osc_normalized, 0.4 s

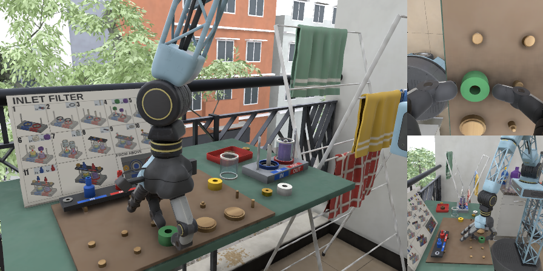R 440 487 23, 0 -1 -100, 100 8 0, 48, tips 0 -37 158, 30 125 157, 0 34 160, -30 125 157. Base. Camera -64 698 386, 83 -48 -27, -50 -87 2

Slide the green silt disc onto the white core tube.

[0.000, 0.000, 0.000, 0.000, 0.000, 0.000, 0.54, 0.000, 0.042, 0.000, 0.000, 0.000, 0.000, 0.000, -0.053, -0.001, 0.000, 0.000, 0.000, 0.000, 0.000, 0.000]
